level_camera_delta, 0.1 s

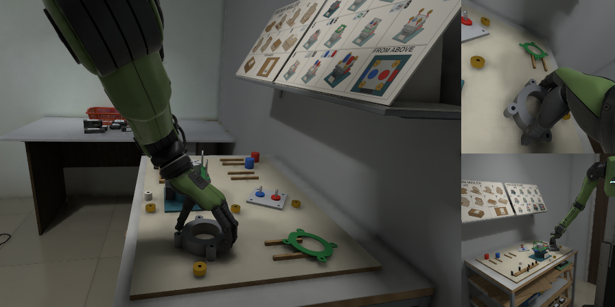R -31 337 516, 0 100 0, 95 0 -31, 96, tips 15 -12 123, 21 103 125, 4 105 125, -12 106 121. Base. Camera 1193, 2 30 95, 100 -7 0

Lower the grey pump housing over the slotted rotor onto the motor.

R500500500500500500498t500504501i500496500m500494500r500493501
